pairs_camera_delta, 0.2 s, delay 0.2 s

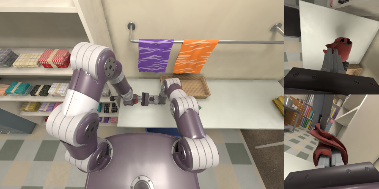R -75 28 839, -99 -7 -11, 8 -99 -11, 8. L -75 48 774, 6 31 95, 1 -95 31, 4. Base. Head 0 57. Camera 878, 0 -54 -84

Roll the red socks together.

R: position x=+0 y=+0 z=+0 rotation rx=-15.2 ry=-1.1 rz=-1.7 grip=-2 | L: position x=+1 y=+1 z=+18 rotation rx=+0.1 ry=+0.0 rz=+0.0 grip=+1
